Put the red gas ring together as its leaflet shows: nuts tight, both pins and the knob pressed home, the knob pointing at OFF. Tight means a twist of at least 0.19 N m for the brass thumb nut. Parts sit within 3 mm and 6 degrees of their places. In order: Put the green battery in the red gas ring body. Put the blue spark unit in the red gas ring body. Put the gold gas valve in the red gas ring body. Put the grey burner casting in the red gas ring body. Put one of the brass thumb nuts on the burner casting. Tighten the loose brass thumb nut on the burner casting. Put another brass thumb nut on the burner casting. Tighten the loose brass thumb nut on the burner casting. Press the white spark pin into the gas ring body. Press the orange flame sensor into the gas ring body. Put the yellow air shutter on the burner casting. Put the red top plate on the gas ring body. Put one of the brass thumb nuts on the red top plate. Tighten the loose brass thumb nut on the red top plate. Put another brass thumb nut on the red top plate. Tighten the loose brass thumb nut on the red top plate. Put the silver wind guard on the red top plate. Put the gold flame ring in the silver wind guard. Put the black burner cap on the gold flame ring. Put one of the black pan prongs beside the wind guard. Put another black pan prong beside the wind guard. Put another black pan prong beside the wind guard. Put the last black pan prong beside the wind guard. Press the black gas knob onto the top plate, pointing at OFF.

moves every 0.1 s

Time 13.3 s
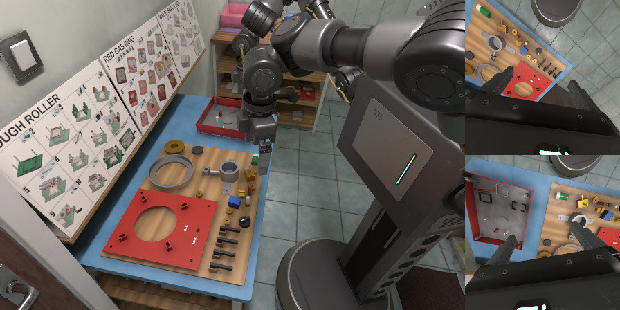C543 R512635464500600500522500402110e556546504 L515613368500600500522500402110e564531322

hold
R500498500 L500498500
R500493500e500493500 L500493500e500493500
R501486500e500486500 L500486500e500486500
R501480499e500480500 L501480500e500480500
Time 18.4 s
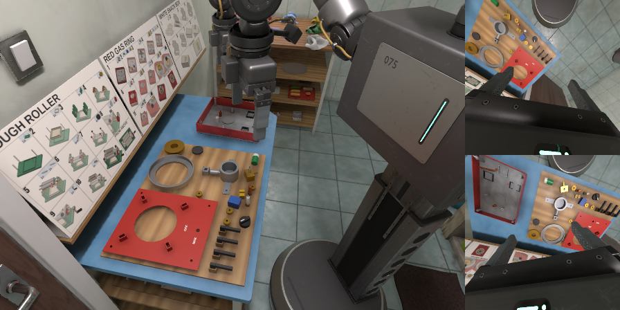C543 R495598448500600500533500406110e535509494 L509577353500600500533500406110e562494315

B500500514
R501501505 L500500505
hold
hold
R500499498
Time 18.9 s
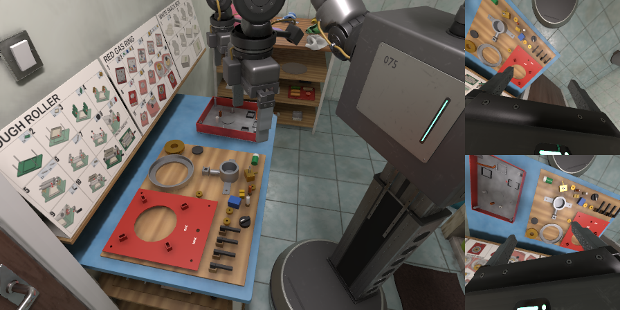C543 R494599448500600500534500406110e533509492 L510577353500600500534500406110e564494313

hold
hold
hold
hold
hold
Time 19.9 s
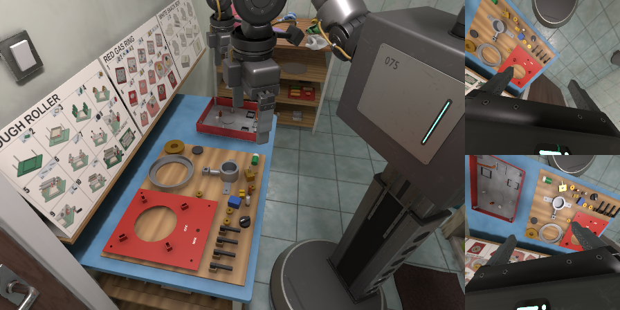C543 R494599447500600500534500406110e533509492 L510577352500600500534500406110e564494313

hold
hold
R500500502
R500502507500501501500
R500504512500502501500
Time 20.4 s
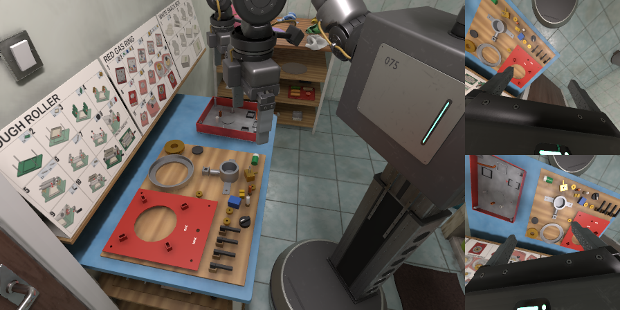C543 R494599449499600500533500406110e533509494 L510577352500600500534500406110e564494313

R501506518500502502500e509505512
R501508523499503502500e513506515
R503511525499503502500e514510519
R505514527499503502500e515515521
R507519529499503502500e516518523
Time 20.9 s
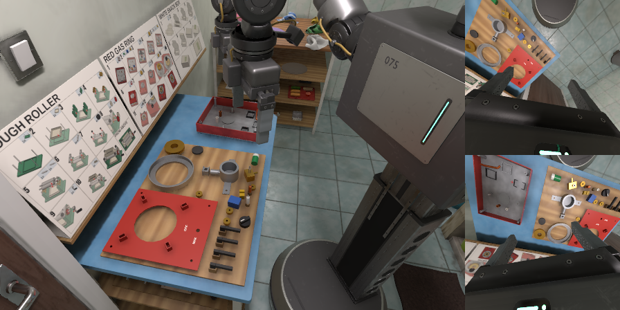C543 R495605462496600498528499404110e540515503 L510577352500600500534500406110e564494313

R509523529499503501500e516522524
R511527528499502501500e516526524
R514532525498501500500e515530524
R516536520498500500500
R518540514498498499500
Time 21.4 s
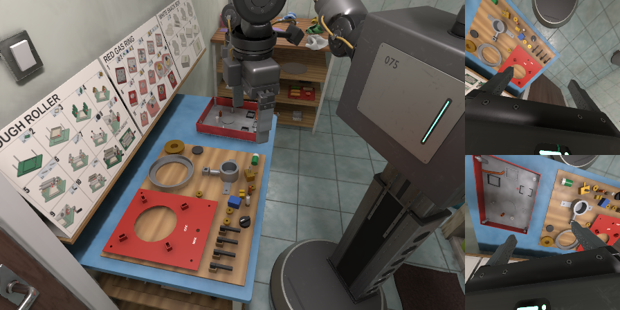C543 R502622475495600494526496404110e548530516 L510577353500600500534500406110e564494313

R520544507498496498500e508540519
R520545500497494498500e505545516
R520545493497492498500e500546511
R520545486498490498500e494547507
R520544480498487498500e490548503
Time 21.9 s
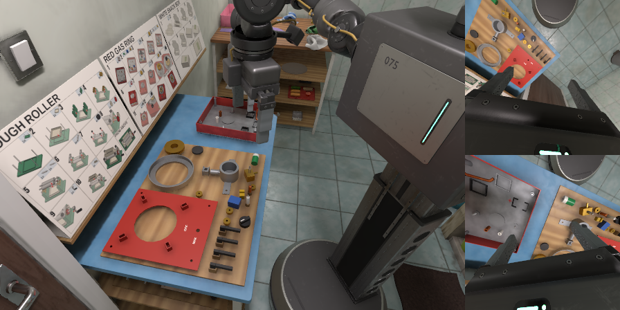C543 R513646472500599489540490409110e549553523 L510577353500600500534500406110e564494313

R518541476498485498500e486544500
R517538472498483499500
R516534471499482499500
R514529472500481500500e476533487
R513525472500480501500e474525484
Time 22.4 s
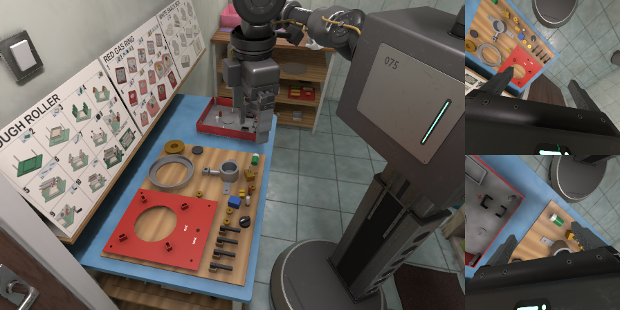C543 R521664458506599487566487426110e540574520 L509577353500600500534500406110e564494313

R510521473501478502500e472521483
R509519476502478502500e472520481
R507514482502480502500e476514482
R505511485502481503500e477510481
R503508488503483503500e477507481
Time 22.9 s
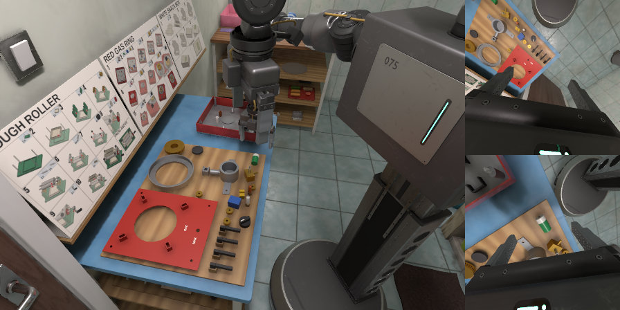C543 R525673447505600493590492456110e526583510 L510577352500600500534500406110e564494313

R501506490503484503500e478504481
R500504493503486503500e482501485
R499503496503488503500e485500486
R499502497503490502500e487500489
R499502498502492502500
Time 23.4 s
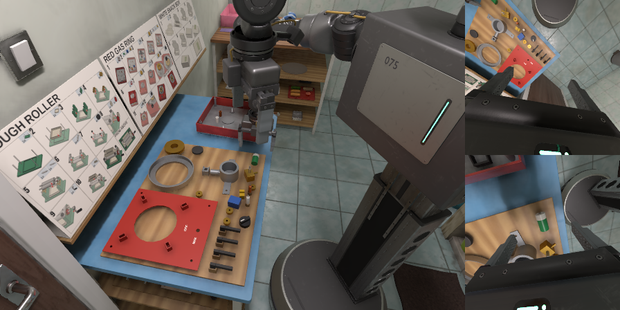C543 R524675444501600499598499478110e517584502 L510577352500600500534500406110e564494313

R499501499501494501500e494498494
hold
R499499500501499500500
hold
hold
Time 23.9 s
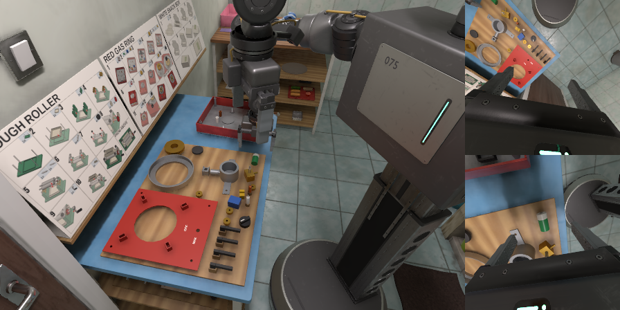C543 R524675444500600500598500482110e515583500 L510577352500600500534500406110e564494313

R501501499500500500460
R501505499500500500460
R501510500500500500460
R501514500500501501460
R501515500499501501460
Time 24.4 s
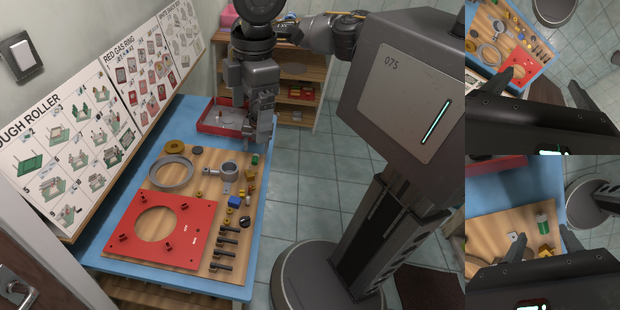C543 R524680444500600500598500481058e515586499 L510577352500600500534500406110e564494313

R500512500499500500473
R500508500
hold
hold
hold
hold
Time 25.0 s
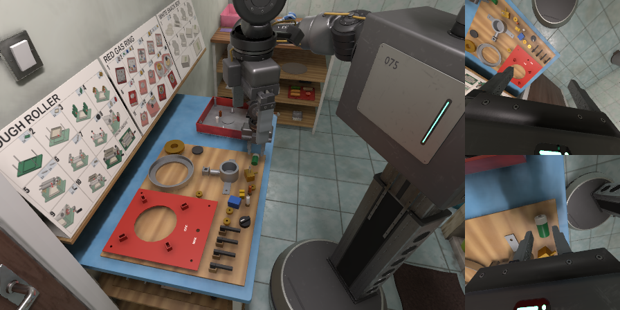C543 R524683444500600499598500481038e516588500 L510577352500600500534500406110e564494313

hold
R500507500
R500514499500501500500
R501518499
R500517500
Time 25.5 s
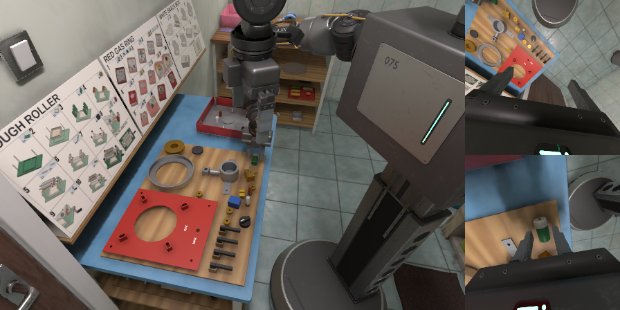C543 R524688444500600500598500481038e516590499 L510577352500600500534500406110e564494313

R500514500
R500509500
R501504500
hold
hold
R500500500500500500461
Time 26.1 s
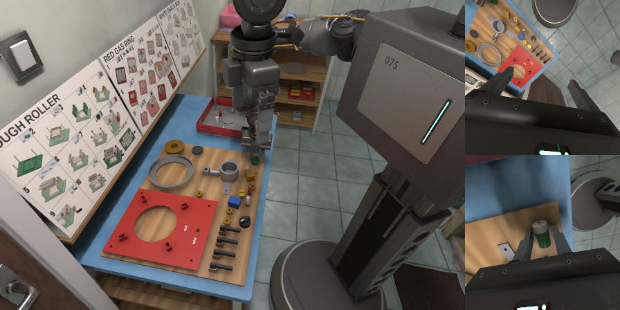C543 R524692444500600499598500481038e517593499 L510577352500600500534500406110e564494313

hold
hold
hold
hold
hold
R500492499
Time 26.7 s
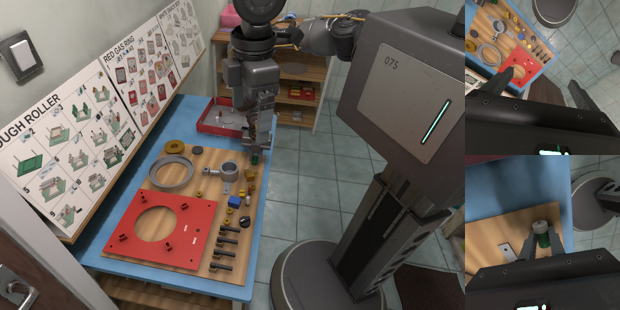C543 R524692444500600500598500481025e517593499 L510577352500600500534500406110e564494313

R500484499
R500476500
R500471501
R499471505
R498475511
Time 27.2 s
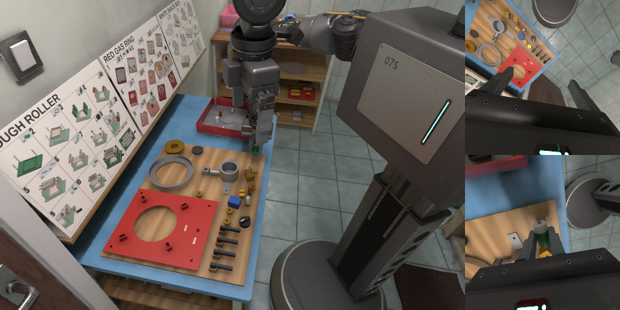C543 R524678445500600499598500481025e517586501 L510577352500600500534500406110e564494313

R496480520500501500500
R494483529
R492488538500502500500
R490492544500503500500
R490497549
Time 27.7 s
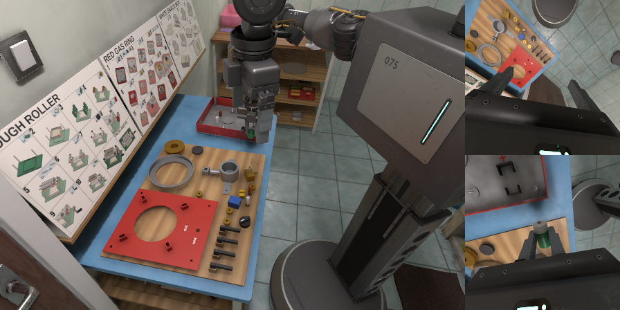C543 R520671464500600499597500477025e532576515 L510577353500600500534500406110e564494313

R489500551500502501500
R490504549500503501500
R491507544
R492512535500501500500
R494516527500501500500
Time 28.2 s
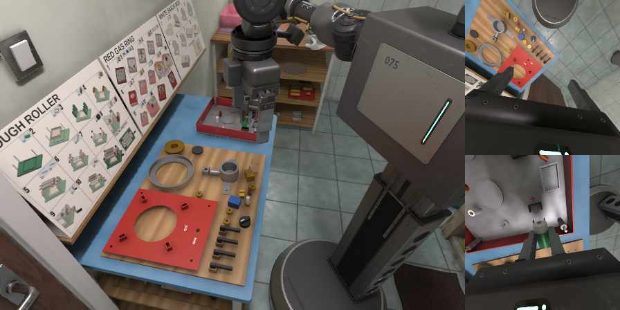C543 R515676487500600499597500474025e547569523 L510577353500600500534500406110e564494313

R496519517
R498521508
R500518503
R500513500
hold
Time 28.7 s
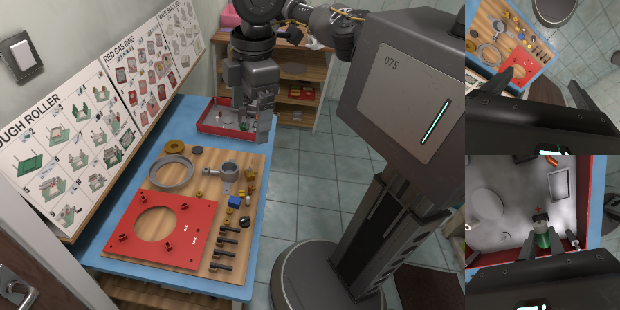C543 R514685490500600499597500474025e545571522 L510577353500600500534500406110e564494313

R501502499
hold
hold
hold
hold
hold
hold
hold
R500499499
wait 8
R500504499500501500500
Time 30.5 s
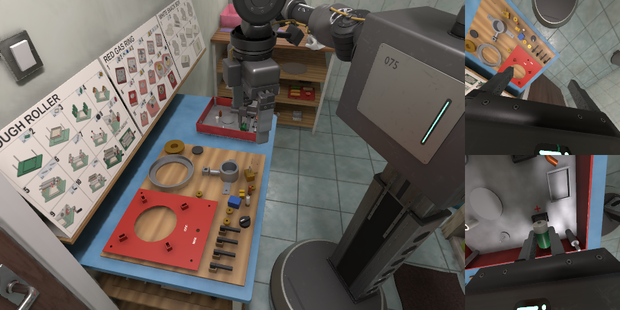C543 R514685490500600499597500474024e545572522 L510577353500600500534500406110e564494313

R501508499
R500510499
R500509500
R500508500
R501507500
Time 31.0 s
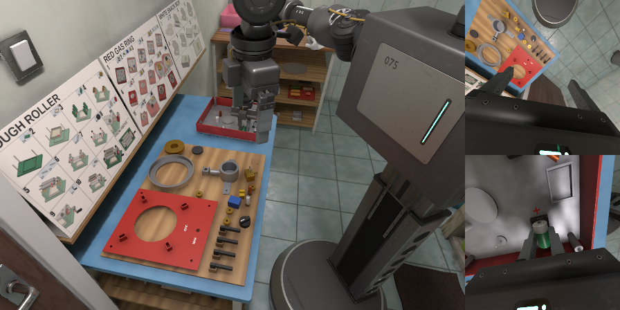C543 R514690490500600499596500473024e542574521 L510577353500600500534500406110e564494313

hold
R500501500
hold
hold
R500500500500500500514
R501500500500500500512
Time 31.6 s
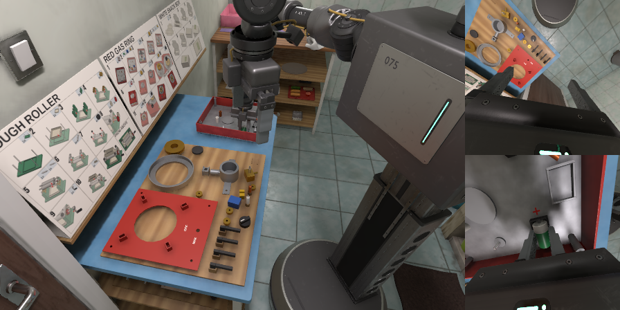C543 R514691490500600499596500473028e542574520 L510577352500600500534500406110e564494313

hold
hold
hold
hold
R500491500
R500482499
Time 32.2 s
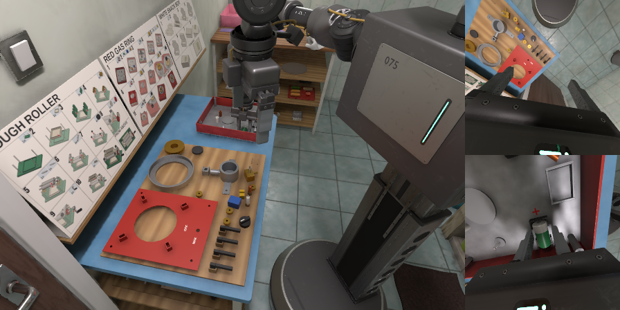C543 R514690490500600499596500473036e542574521 L509577353500600500534500406110e564494313

R499476497500499500500
R499474493500498500500
R499476487500496499500
R498480479500493499500
R496486471500489498500
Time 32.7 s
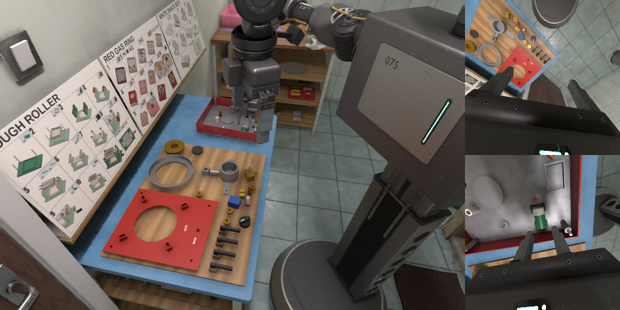C543 R514677484500600499598500479036e545570522 L510577353500600500534500406110e564494313

R495490463499487498503
R495493455499483498500e467510483
R494496450499479498500
R493498446498476497500
R495500444497475496500
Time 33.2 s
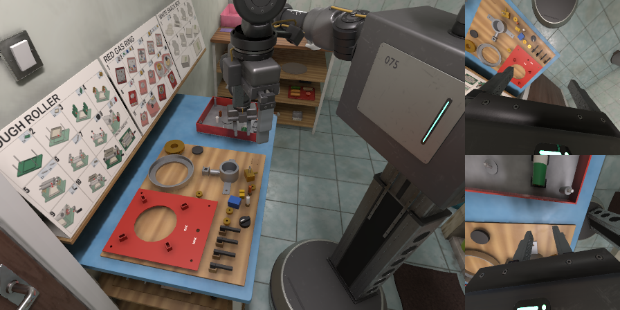C543 R511674461505600497599496513039e527576512 L510577353500600500534500406110e564494313

R495500444497473497500
R494500444497472497500e457511458
R494500445496472497500e460508455
R494499444495472498500
R495500445495473498500
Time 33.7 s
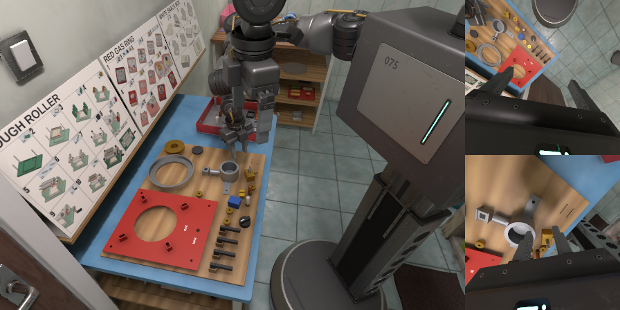C543 R508674431512599495580493560039e506582490 L510577352500600500534500406110e564494313

R494500444495474498500
R494500444495475498500
R494501445495477498500
R495503449496481499500e483505453
R496506456496485499500e487503457
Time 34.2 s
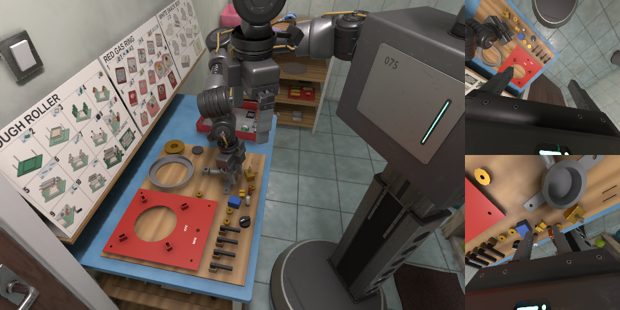C543 R505675402518598494546497589039e494586463 L509577352500600500534500406110e564494313

R496510466497489500500e492505466
R497513475498492500500e496509473
R499514485499496500500
R499511493
R499506499
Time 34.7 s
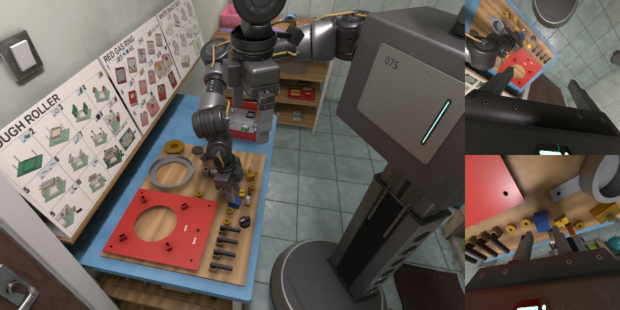C543 R503681390520598493534499594039e492590450 L510577352500600500534500406110e564494313

hold
hold
hold
hold
R500505500
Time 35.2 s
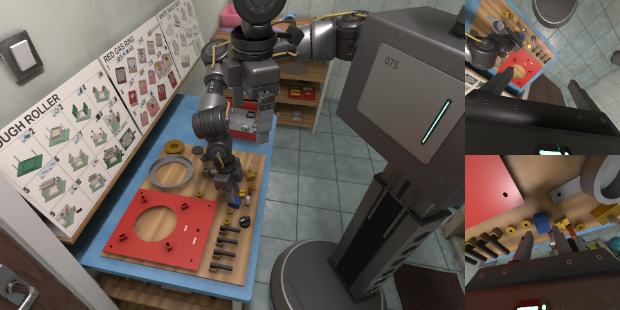C543 R503682390520598493535500594039e492590451 L510577352500600500534500406110e564494313

R500511501
R500514501
R500513500
R500510500
R501507500
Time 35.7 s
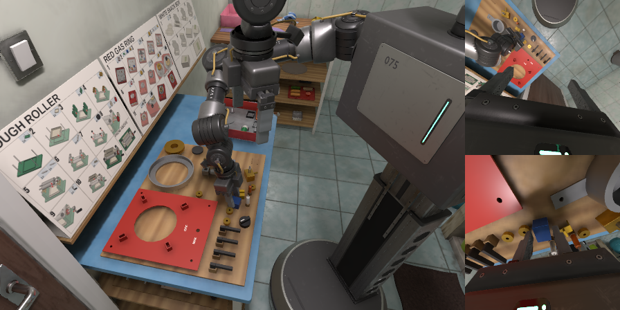C543 R503688391520598493535500594039e493594450 L510577352500600500534500406110e564494313

hold
hold
R500500500499500500460
hold
hold
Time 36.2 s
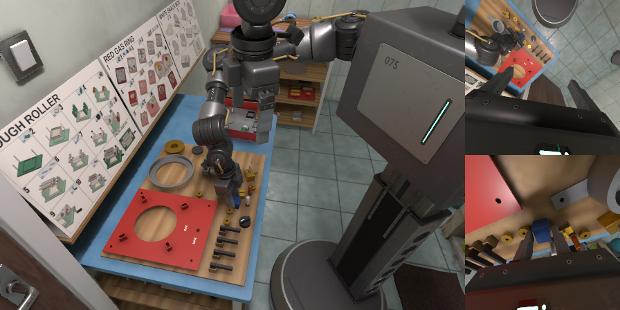C543 R503689391520598492535500594030e493595450 L510577352500600500534500406110e564494313

hold
hold
hold
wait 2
R500492500
R500485500
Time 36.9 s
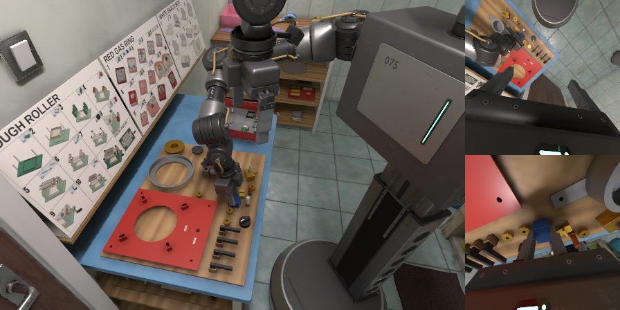C543 R503686391520598492535501594029e493594451 L510577352500600500534500406110e564494313

R500479501
R501476503501501500500
R502476509501503500500
R503479516501504500500
R504484524500506500500
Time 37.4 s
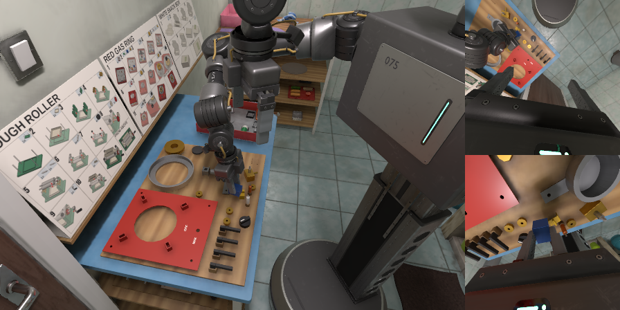C543 R504675395519598492539500592029e492587456 L510577352500600500534500406110e564494313

R505487531500507500500
R506491538501509500500
R507494544501511501500
R508498549501514501500
R509500552501516501500e527491552
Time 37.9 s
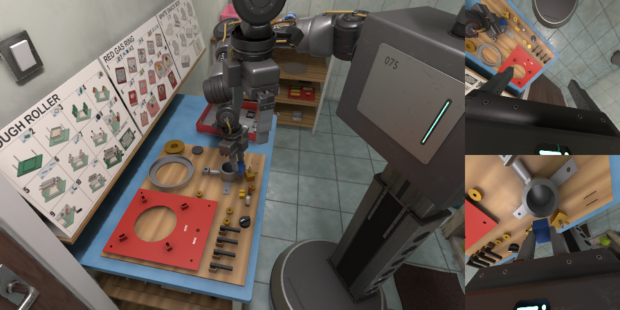C543 R507672418515598490558500582029e500584479 L510577352500600500534500406110e564494313

R508500553501517501500
R508499554501518501500
R508500554501519501500
R509500553501519501500
R509500552501520501500
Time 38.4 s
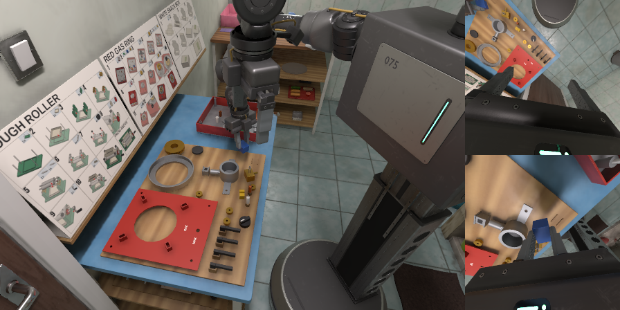C543 R512672447509599487582500557029e520578506 L510577353500600500534500406110e564494313

R508500553500520501500
R508500553500520501500
R508499553499520500500
R508499554499521500500
R508500554499520501500
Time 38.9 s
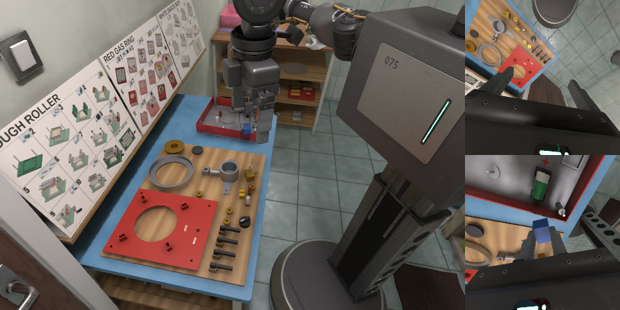C543 R516672475503599484597501523029e546569523 L510577353500600500534500406110e564494313

R509500554499519501500
R508499553499518500500e538487512
R508499554499518500500
R508500552498516500500
R509502550499514500500
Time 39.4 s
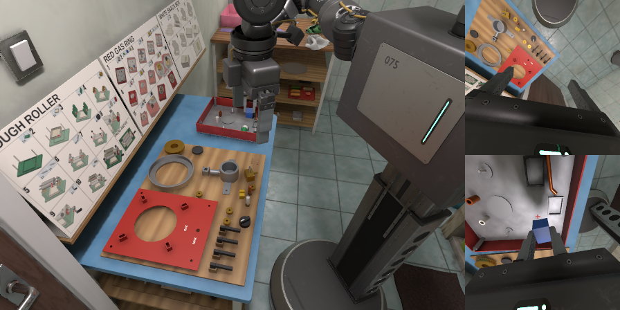C543 R520672504497598481600501491029e565562528 L510577353500600500534500406110e564494313

R507504546499512500500
R506508540499510500500
R505511533499508500500
R503515524500506500500
R502518517500504500500e494509500
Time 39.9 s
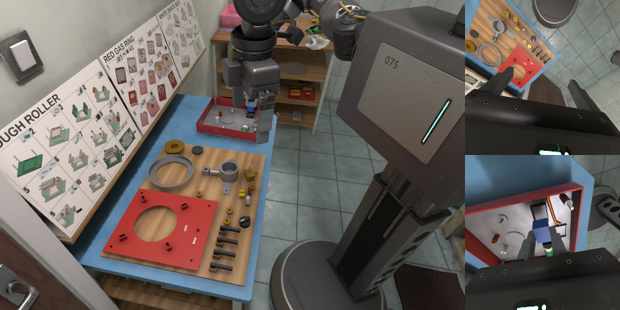C543 R523678522494598480597501476029e568561529 L510577353500600500534500406110e564494313

R501516509500502500500
R501511503
R501506500
hold
hold
hold
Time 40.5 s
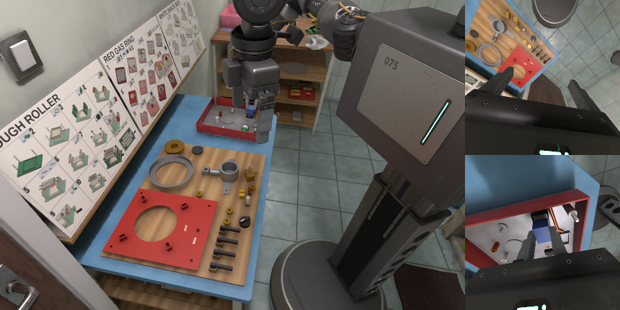C543 R523682523494598480597501475029e565564528 L510577352500600500534500406110e564495313

hold
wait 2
R500504500
R500508501
R500509501
R500508501
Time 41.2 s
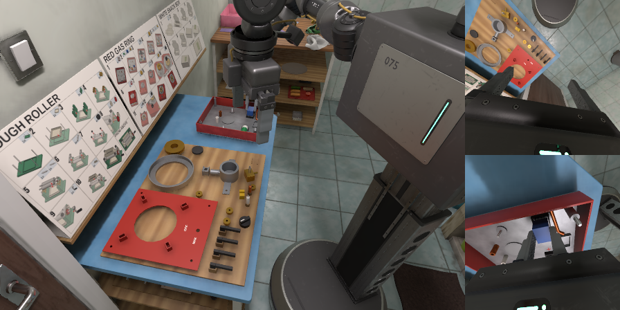C543 R523685524494598479597501475029e563565528 L510577352500600500534500406110e564495313

R501507500
R500507499
R500504500
hold
hold
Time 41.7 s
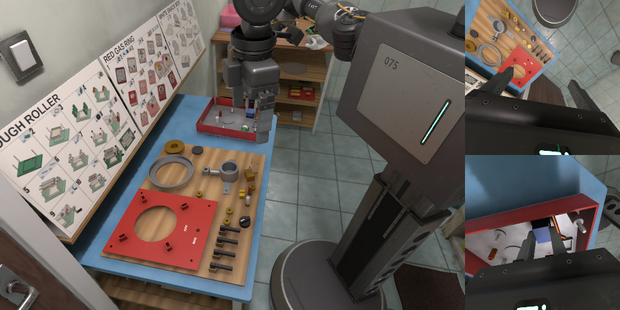C543 R523687524494598479597501475029e561566528 L510577352500600500534500406110e564495313

R500500499500500500514
R500500499500500500509
hold
hold
hold
hold
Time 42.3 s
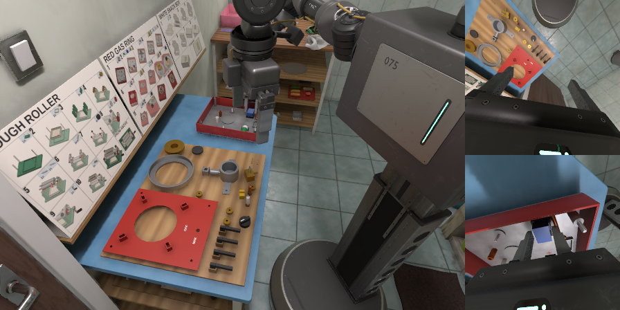C543 R523688524494598479597501475038e561566527 L510577352500600500534500406110e564495313

R501490500
R500481500
R500474499
R500472496500498500503
R500473489500495501500
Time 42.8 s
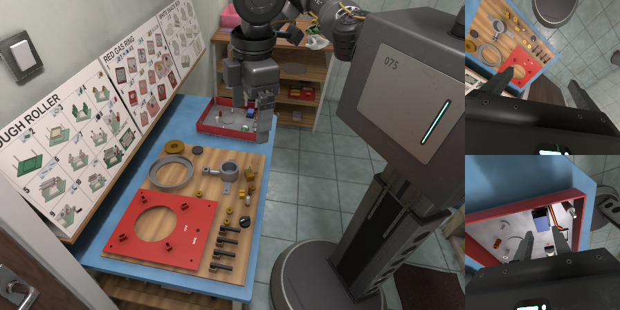C543 R523678523494598480597501475040e568562529 L510577353500600500534500406110e564495313

R499478481501491502504
R498483473502487502500
R498488465503483502506e504498501
R497492456503478503500
R496496450503473504503
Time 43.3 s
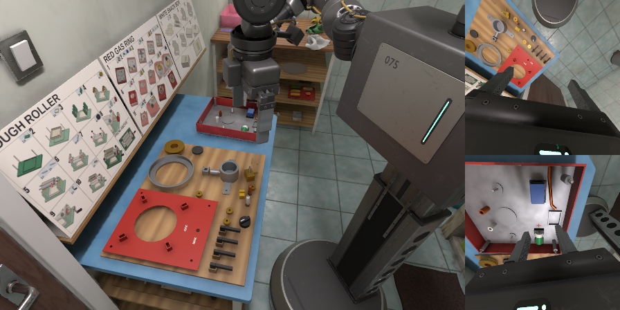C543 R522669508495598482600506502050e571559529 L510577353500600500534500406110e564494313

R497499446504468504500
R497499445505465504500
R496500445505463504500
R497500444505461504500
R497500444505461503500
